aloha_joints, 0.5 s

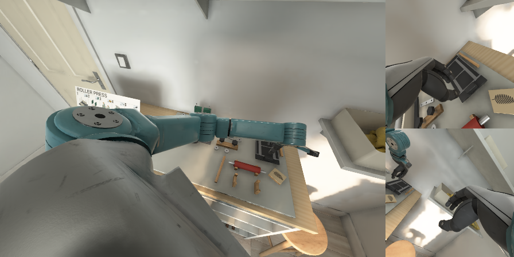R joints 4 51 11 131 60 -58 5, 450 -291 1183, 43 20 -88, 80 37 47, 40, tips 15 19 124, 24 74 126, 6 74 125. L joints 59 12 -65 74 18 -88 79, 580 102 1004, 1 -2 -100, -89 -46 0, 30, tips 15 -24 124, 24 -69 126, 6 -70 125. Torso joints 447. Base. Head 51 47. Camera 80 62 1503, 42 53 -73, 78 -62 0
[1.026, 0.214, -1.130, 1.296, 0.309, -1.527, 1.386, 0.31, 0.015, -0.024, 0.124, 0.024, -0.069, 0.126, 0.006, -0.070, 0.125, 0.070, 0.894, 0.199, 2.287, 1.040, -1.018, 0.083, 0.42, 0.015, 0.019, 0.124, 0.024, 0.074, 0.126, 0.006, 0.074, 0.125, 0.447, 0.000, 0.000, 0.000, 0.897, 0.821]

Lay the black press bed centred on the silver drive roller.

[1.013, 0.062, -1.173, 1.016, 0.241, -1.434, 1.485, 0.31, 0.015, -0.024, 0.125, 0.024, -0.069, 0.126, 0.006, -0.070, 0.125, 0.067, 0.892, 0.201, 2.286, 1.043, -1.015, 0.079, 0.42, 0.015, 0.018, 0.124, 0.024, 0.074, 0.125, 0.006, 0.074, 0.125, 0.447, 0.000, 0.000, 0.000, 0.897, 0.821]
